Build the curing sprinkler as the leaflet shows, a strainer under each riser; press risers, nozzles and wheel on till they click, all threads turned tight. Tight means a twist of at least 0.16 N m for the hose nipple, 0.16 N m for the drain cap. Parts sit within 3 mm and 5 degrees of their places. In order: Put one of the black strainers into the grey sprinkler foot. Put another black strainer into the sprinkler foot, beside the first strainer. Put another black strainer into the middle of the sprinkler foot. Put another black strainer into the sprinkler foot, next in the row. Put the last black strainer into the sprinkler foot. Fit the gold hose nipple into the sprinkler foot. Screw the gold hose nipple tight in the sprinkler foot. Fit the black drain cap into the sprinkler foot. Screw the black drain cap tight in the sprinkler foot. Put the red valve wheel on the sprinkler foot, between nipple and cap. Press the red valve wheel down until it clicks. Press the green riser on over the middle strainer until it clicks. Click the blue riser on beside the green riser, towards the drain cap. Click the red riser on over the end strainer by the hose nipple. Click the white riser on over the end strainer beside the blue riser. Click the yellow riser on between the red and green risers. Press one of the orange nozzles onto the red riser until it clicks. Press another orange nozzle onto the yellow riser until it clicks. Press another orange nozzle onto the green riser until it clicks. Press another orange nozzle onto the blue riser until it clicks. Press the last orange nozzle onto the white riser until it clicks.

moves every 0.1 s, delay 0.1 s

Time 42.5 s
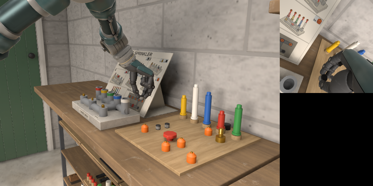C513 R498552462500600500590500543010t515534625i524559625m507560626r490542556l478541551e469468374

R463490541501491501500
R463491540501492501500
R463493540500493500500
R462495540500493500500
R462497540500494500500e509527535
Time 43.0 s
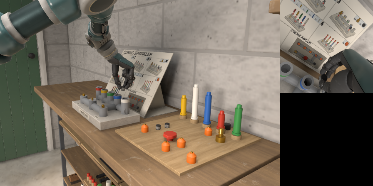C513 R479547483500600500583500555010t515534625i524559625m507560626r490542556l478541551e472473388

R467502535501495500500
R473508528501497500500
R483510517500498500500
R491510507
R497506500501499500500t501512496i499496499r500501500l500501500
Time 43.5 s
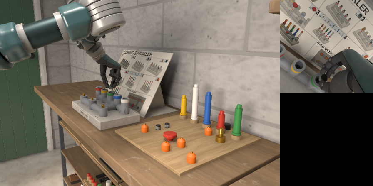C513 R466550497500600499580500561010t515534625i524559625m507560626r490542556l478541551e475485404

hold
hold
hold
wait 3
R500499498
hold
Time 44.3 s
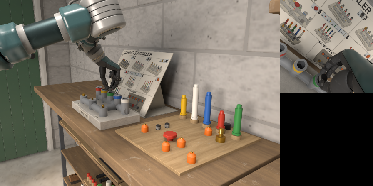C513 R466551497500600500579500561010t515534624i524559625m507560626r490543556l478542551e475486404

R500499498
hold
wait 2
R499501498
R499502498
R500503499
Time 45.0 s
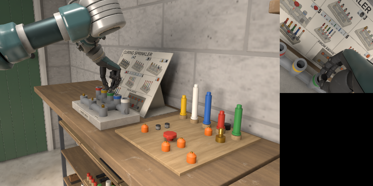C513 R466552497500600500579500561010t515534624i524559625m507560626r490543556l478542551e475486404

R500504499
R499505499
R499504499
hold
hold
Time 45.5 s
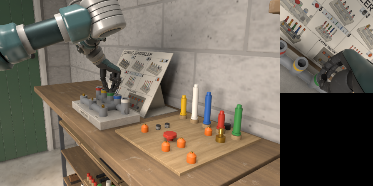C513 R466554497500600500579500561010t515534624i524559625m507560626r490543556l478542551e475486404

hold
Rt501506498i499497499m500496498
Rt500501500i500499500m500499500
Rt500499500i500501500m500501500
Rt500499500i500502500m500502500
Rt500498500i500503500m500503500
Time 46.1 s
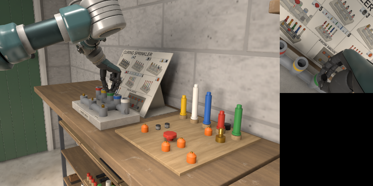C513 R466554497500600500579500561013t515533625i524560626m507560626r490543556l478542551e475486404

Rt500498500i500503500m500503500
Rt500494500i500506500m500506500r500498503l501498502
Rr500497504l500499503
Rr500498506l500498505
hold
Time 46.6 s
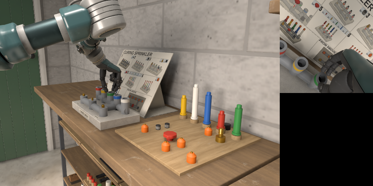C513 R466554497500600500579500561025t515527625i524567626m507567626r490541559l478541553e475486404

Rr500499503
Rr500500502l500500502
Rr500500502
Rr500500502l501500502
R499497498r500500502
R499492498
R505488493500503500500l500500501
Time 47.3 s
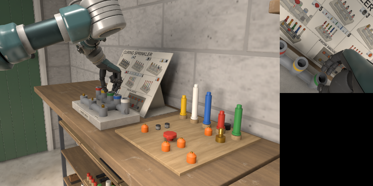C513 R466554497500600500579500561027t515526625i524568626m507568626r490540565l479539559e475486404

R515487486500506500500
R526489476500512500500
R534492469500517500500
R538496465500523500500
R540498463500527500500
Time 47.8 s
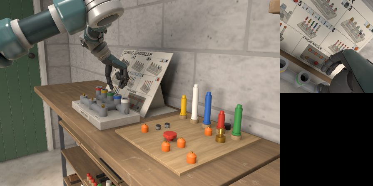C513 R474549490500600500586500552027t515526625i524568626m507568626r490540566l479539560e474479397

R541499463500530500500
R541499463500531499500
R540500463499532499500
R540501463499532500500
R541503463499531500500
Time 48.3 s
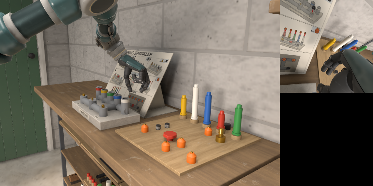C513 R497549471500600501600500499027t515526625i524568626m507568626r490540566l479539560e471472391

R541503463500529500500
R539505465500525499500
R536506467500520499500
R529511473499515500500
R519516481499509500500e506512502
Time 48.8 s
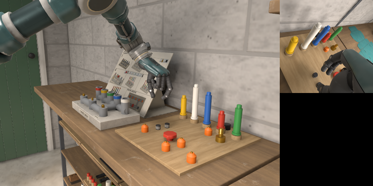C513 R517551453500600501589501454027t515526625i524568626m507568626r490540566l479539560e471472389

R509523490499504500500e507515505
R503529496
R500529499
R499522500500500499500
R498512500
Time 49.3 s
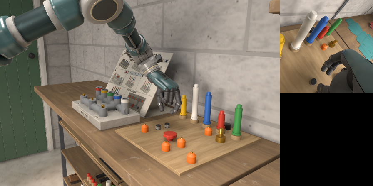C513 R523563448499600500584501446027t515526625i524568626m507568626r490540566l479539560e474478391

R498505499
hold
hold
R499499500
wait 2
R499499500
hold
R499499500
hold
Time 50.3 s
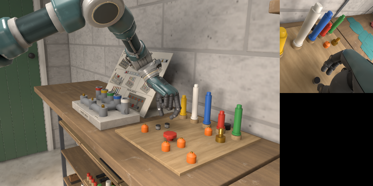C513 R523567449500600500584500446027t515526625i524568626m507568626r490540566l479539560e474479392

hold
R499503500
R499507500
R499514500
R499518500
R499517500
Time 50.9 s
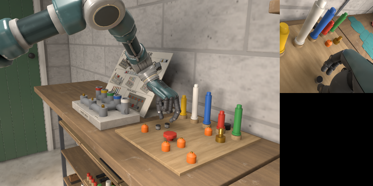C513 R523570449500600500584500446027t515526625i524568626m507568626r490540566l479539560e475480393

R499512499
R499505499501500500500
hold
hold
hold
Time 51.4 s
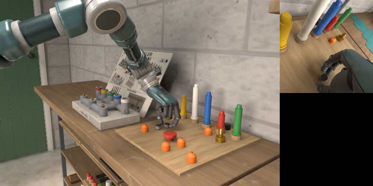C513 R523575449500600501584501446027t515526625i524568626m507568626r490540566l479539560e476483395

Rt500504500i499496500m500496500
Rt500506500i499494500m500494500
Rt500506500i500494500m500494500
Rt500506500i500494500m500494500
Rt500505500i500494500m500494500
Rt500501499i500493499m500496499
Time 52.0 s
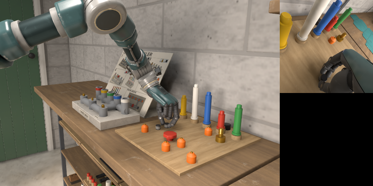C513 R523575449500600501584501446013t515532625i524560626m507561626r490540566l479539560e476483395

Rt500505498i500498499
Rt501511497i499498499m499496498r500501498l500500498
Rt501516495i499496498m499495497r500500497
Rt501514496r500500497l501500497
R499498499t501512496i499494497r500500497
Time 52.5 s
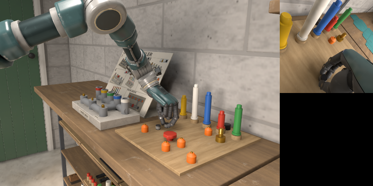C513 R523575449500600501584501446010t515534624i524559626m506559626r490540564l478539558e476483395

R499493499i498493498r500500497l501501498
R498487500500497500500r500500497l500500498
R496477502500488500500
R492470504500477500500t501511497r500500497l500500498
R486467508500466500500e492477473
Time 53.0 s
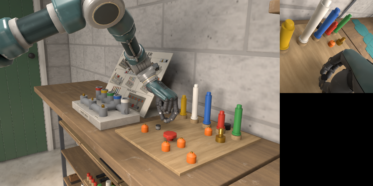C513 R522569450500600500590501456010t515534624i524559626m506559625r491540560l479540555e475479393

R480470513500458500500r500501498l500501498e492481469
R475474517500454500500
R472478520500454500500
R465480525501461500500m500495498r499501499l500501499
R460481529501471500500
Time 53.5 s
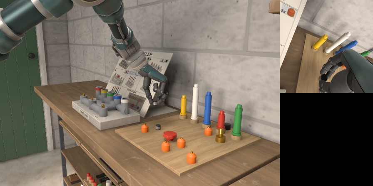C513 R511555457500600500596500528010t515534624i524559626m506559625r491541557l478541552e470469378

R455484533500484501500
R453487534500494501500r500501499l500500499
R452491535
R453493534e506511529
R457497531
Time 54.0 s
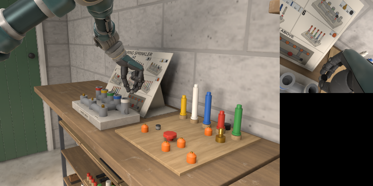C513 R488548474499600500589500546010t515534624i524559626m506559625r490542556l478542551e469468382

R463501526
R476506516
R487509507
R496506501
hold
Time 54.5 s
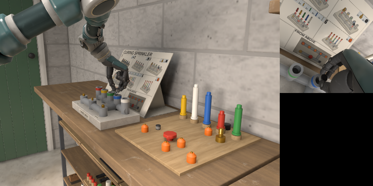C513 R475551483499600500589501546010t515534624i524559626m506559625r490542556l478542551e471474394

R499500499
hold
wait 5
R499501498
R499502498
R499504498
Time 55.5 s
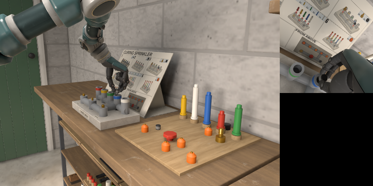C513 R475551483499600500589501546010t515534624i524559626m506559625r490542556l478542551e472474394

R499506499
R499506499
R500504499
hold
hold
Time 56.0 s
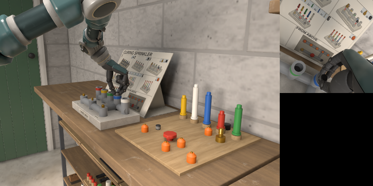C513 R475554483499600500589501546010t515534624i524559626m506559625r490542556l478542551e472475395

R499499499t500512496i499493497m500496498r500501500
hold
hold
Rt501506498i499497499m500497499
Rt501500500i500500501m500499500
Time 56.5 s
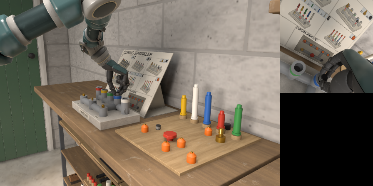C513 R475554483499600500589501546010t514534624i524559625m506560625r490543556l478542551e472475395

Rt501499500i500501500m500501500r500499500
Rt500498500i500501500m500501500
Rt500498500i500502500m500502500
Rt500498500i500503500m500503500
Rt500494500i500507500m500507500r500499503l500499503
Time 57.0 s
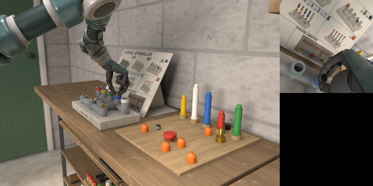C513 R475554483499600500589501546016t515531624i524561626m506562626r490542556l478542551e472475395

Rt500495500r500499504
Rr500497504l501498506
Rr500499506l501499503
Rl500500503
Rl500500502
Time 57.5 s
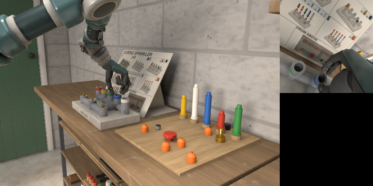C513 R475554483499600500589501546027t515526624i524568626m506568626r490540563l478539556e472475395

Rr500500502
Rl501500502
R499497499
R499492499
R503485495500502499500
R510480488500505499500
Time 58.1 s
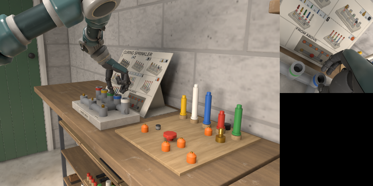C513 R475553483499600500589501546027t515526624i524568626m506568626r490540566l479540559e472474395

R520483478500509500500
R529491469500514500500
R533499465500517500500
R532504466500518500500
R530507469500518500500
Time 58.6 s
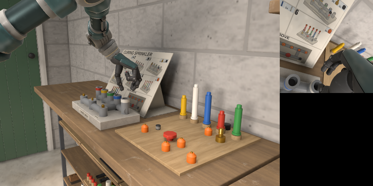C513 R488547471499600500597500526027t515526624i524568626m506568626r490540566l479540559e469468386

R528509470500519499500
R528511471500519499500
R528513471499519499500
R528516471499518500500
R529519470500518500500
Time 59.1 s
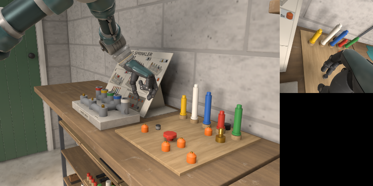C513 R503553456500600500600500493027t515526624i524568626m506568626r490540566l479540559e468466383

R527522472500516500500
R522524476500513499500
R514523483500509499500
R507518491500505499500e507512505
R502510497
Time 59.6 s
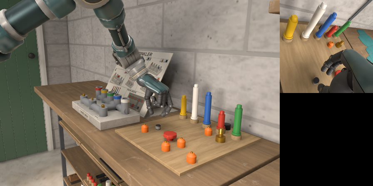C513 R515565445500600501596500471027t515526624i524568626m506568626r490540566l479540559e470469384

R500504499
hold
hold
hold
R498503500
R498508501
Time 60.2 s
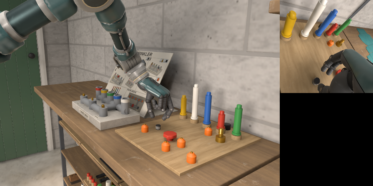C513 R515567444500600501595500470027t515526624i524568626m506568626r490540566l479540559e471471384

R498515501499501501500
R498519501
R498517500
R498511500
R499505499
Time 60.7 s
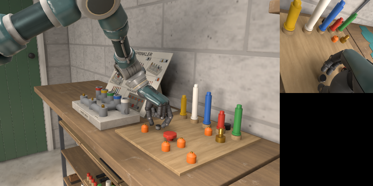C513 R514574445499600500595500469027t515526624i524568626m506568626r490540566l479540559e473475388

hold
hold
R499499500
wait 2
Rt500503500i500496500m500496500
Rt500505500i500493500m500494500
Ri499493500m500494500
Rt500504500i499493499m500494499
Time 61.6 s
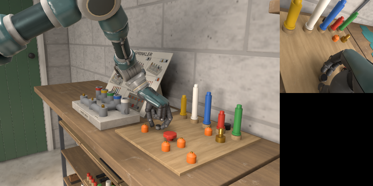C513 R514575445500600500595500469021t515528624i524564626m506565626r490540566l479540559e473475388

Rt500504500i500493499m500494499
Rt500504500i500494500m500495500
Rt500502500i500500499m500499500
Rt501507498i499499499m500498499r500500499l500500499
Rt501511496i499497498m500496497r500500497l500500497
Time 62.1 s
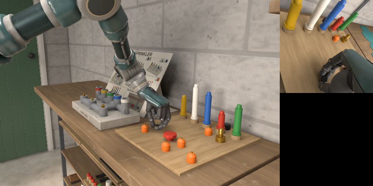C513 R514575445500600500595500469012t515531625i524556626m506559626r490540566l479540559e473475388

Rt501512496i499495498m500495497
R499498499i499494498m500493497r500500497l501500498
R499494500r500500497l501501498
R497488501500499500500r500500497l501501498
R492480506500495500500r500500497l500500498
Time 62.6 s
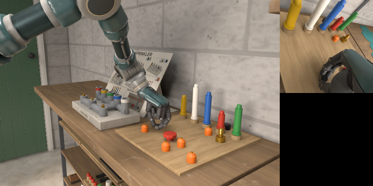C513 R514574445500600500595500469010t515533624i524557625m507559625r491540562l479540556e473475388

R485473511501491500500r500500497l500500498
R478470516501487500500
R474470519500484500500r499501498l500501498
R474472521500481500500
R475475521500480500500e497495491
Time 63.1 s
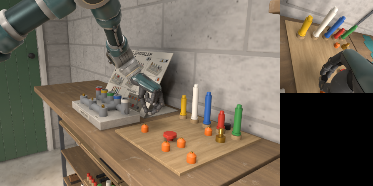C513 R507562451500600500599500486010t515533624i524557625m507559625r490540558l479541553e470469384

R475477520500481500500r500501499l500501499e498497491
R474478520500481500500
R472478522500481500500
R470480523501481500500r500502499
R471490523501484501500
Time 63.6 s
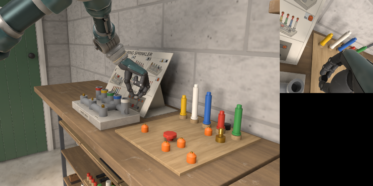C513 R494550462500600500598500520010t515533624i524557625m507559625r490541556l478542551e468466380

R475500520500488501500
R484509513500493500500
R492511505500497500500
R497507500
hold
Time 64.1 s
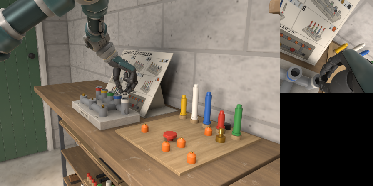C513 R484550470500600500593500538010t515533624i524557625m507559625r490543556l478542551e469468383

R500499499501500500500
hold
hold
R500502499
R500504500
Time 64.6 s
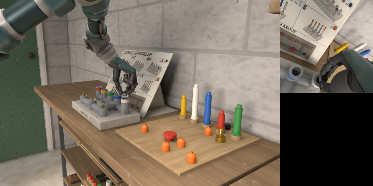C513 R484551470499600501592500538010t515533624i524557625m507559625r490543556l478542551e469468383

R500506500
R499506500
R499505499
R498504499
R499502499
